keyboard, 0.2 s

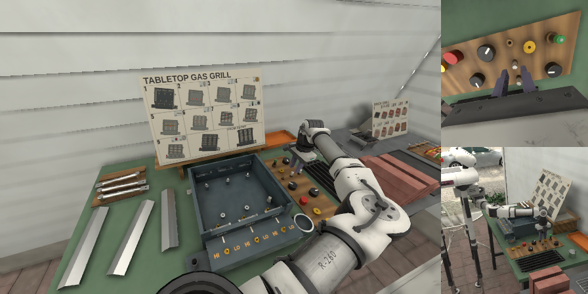R 362 521 501, 1 100 0, -31 1 95, 26. Base. Head -19 38. Camera 1441, 0 62 79, 100 0 0

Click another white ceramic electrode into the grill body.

> a1 f20 w1
